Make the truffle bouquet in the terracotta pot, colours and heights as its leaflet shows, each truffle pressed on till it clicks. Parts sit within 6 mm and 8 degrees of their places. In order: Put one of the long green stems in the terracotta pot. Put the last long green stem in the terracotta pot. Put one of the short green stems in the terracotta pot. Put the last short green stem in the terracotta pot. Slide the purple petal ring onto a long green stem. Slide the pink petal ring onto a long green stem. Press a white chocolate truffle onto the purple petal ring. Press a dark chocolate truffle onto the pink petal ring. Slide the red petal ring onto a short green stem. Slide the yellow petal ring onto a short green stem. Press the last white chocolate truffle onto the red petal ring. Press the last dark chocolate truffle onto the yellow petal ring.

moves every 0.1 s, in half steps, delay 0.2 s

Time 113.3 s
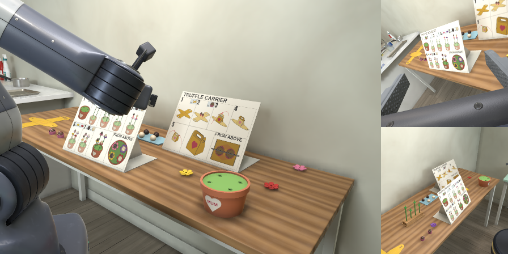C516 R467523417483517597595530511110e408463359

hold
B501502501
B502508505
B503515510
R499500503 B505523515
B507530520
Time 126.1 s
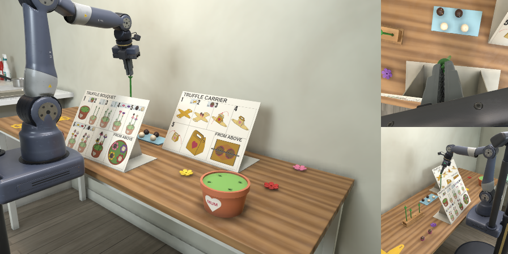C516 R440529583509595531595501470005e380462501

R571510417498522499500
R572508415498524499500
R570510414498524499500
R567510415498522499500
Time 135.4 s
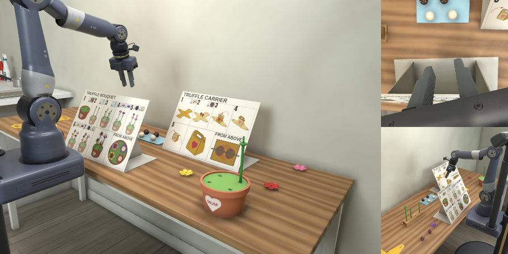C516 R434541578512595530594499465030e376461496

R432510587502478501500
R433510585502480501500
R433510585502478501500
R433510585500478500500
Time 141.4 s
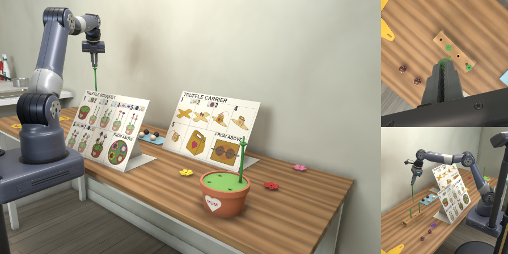C516 R378524646491595531596500527005e377475543

R569506412500518500500
R567518413500518500500
R566530414498518499500
R564540418498518499500
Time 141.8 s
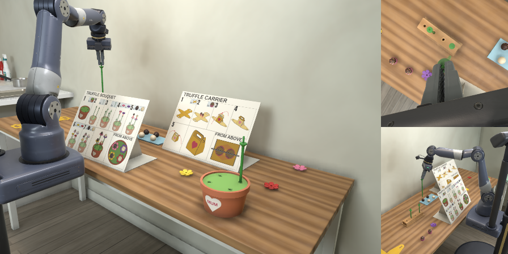C516 R394522624496595532599500512005e380465520

R562550422498516499500
R558556424499516497500
R555558427501516498500
R552556432500514500500
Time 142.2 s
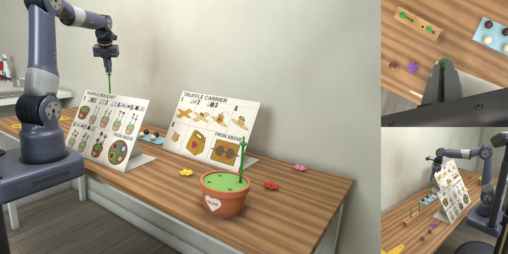C516 R408532607500595532600500500005e379462508

R540544448498512499500
R525530468498508499500
R513514484
hold
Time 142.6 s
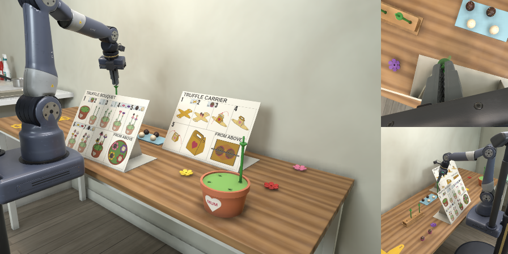C516 R418543594503595532599500490005e379462504

hold
hold
hold
hold
R500500500
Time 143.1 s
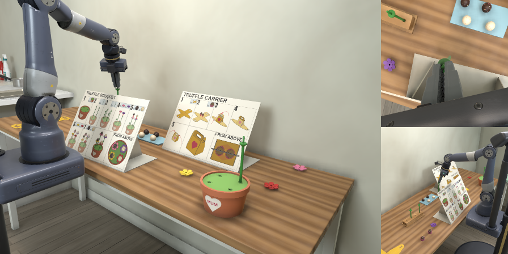C516 R419544593504595531599500489005e379462504

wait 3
B501497498
B503488494
B505481491
B505483492
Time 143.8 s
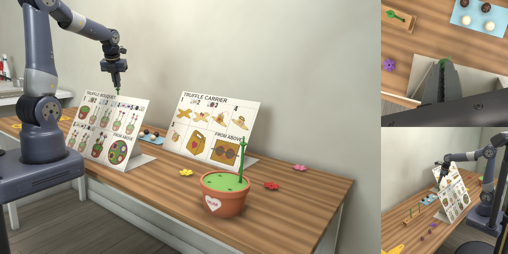C516 R421544592504595531599499488005e381462503

hold
hold
hold
hold
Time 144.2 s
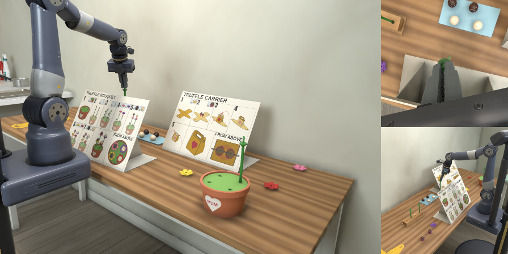C516 R428544590504595531599500487005e386462501

hold
R515500487500502500500
R530500474500506500500
R552498456500512500500
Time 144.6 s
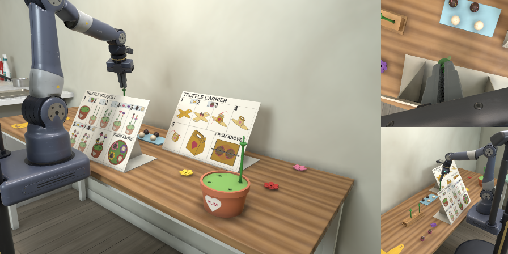C516 R429544589505595531599500486005e386462501

R570498438500516500500
R579500427500518500500
R580500425500518500500
R581500423499518497500
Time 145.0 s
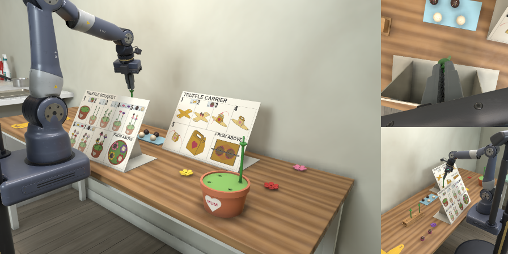C516 R440544579507595531597500478005e386462498

R579500422499518497500
R576500419498518499500
R575500416500518500500
R574500415500518500500
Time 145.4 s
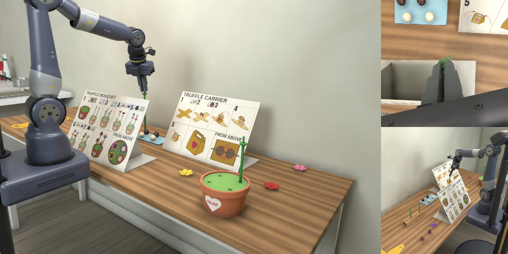C516 R457544562511595530594500465005e386461496

R570500414498520499500
R569500411498520499500
R566500412499518497500
R564500408499518497500
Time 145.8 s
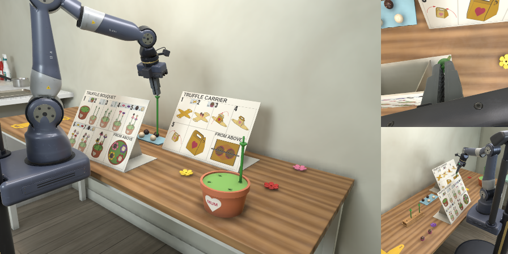C516 R475544540515595528587501450005e390462496

R559500409498518499500
R559500409500518500500
R559500404500518500500
R559500404498518499500
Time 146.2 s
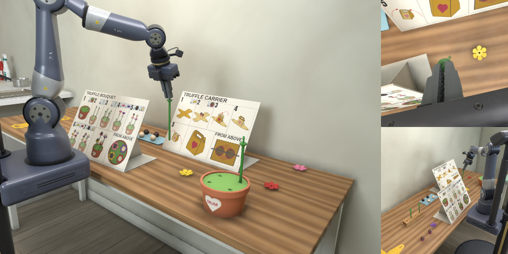C516 R488544520520595526579500439005e397463494

R558500406498518499500
R558500406498518499500
R556500405498518499500
R556500405500520500500
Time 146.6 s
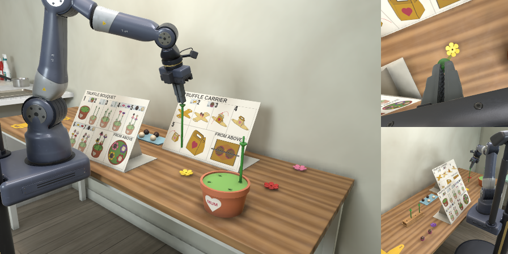C516 R501544499523595523570500429005e406465491

R556500407500518500500
R556500407498518499500
R556500407498518499500
R555500409500518500500
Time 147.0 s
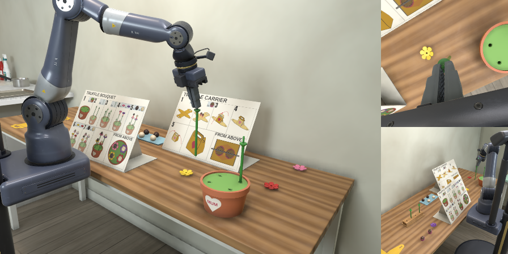C516 R513545478526595519559500420005e417469484

R552500414500516500500
R538498434499512497500
R524498458499508497500
R511498481
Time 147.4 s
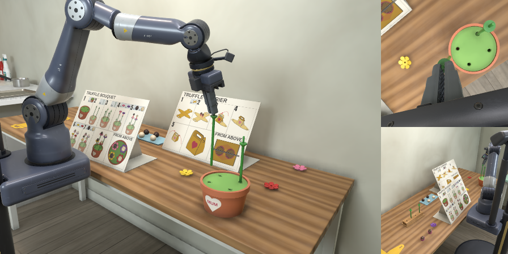C516 R524545460528595516550501413005e428476477

R502500496500502500500
hold
hold
hold
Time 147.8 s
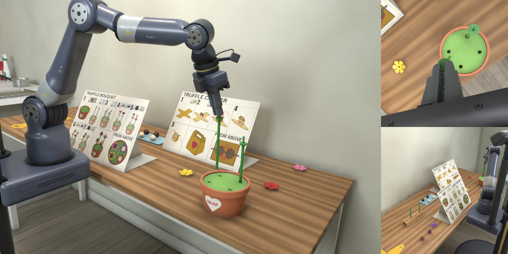C516 R525545457528595516548500412005e429477475

hold
hold
R496498503
hold
R499498502
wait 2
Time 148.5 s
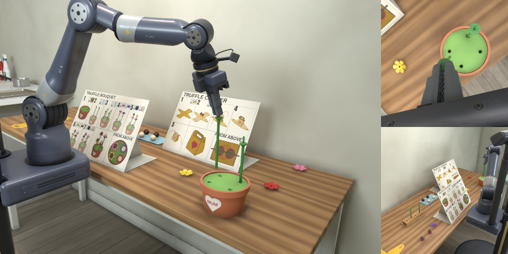C516 R525545457528595516548500412005e429477476

R506506505
R514512509
R514516509
R510518507
R505522504
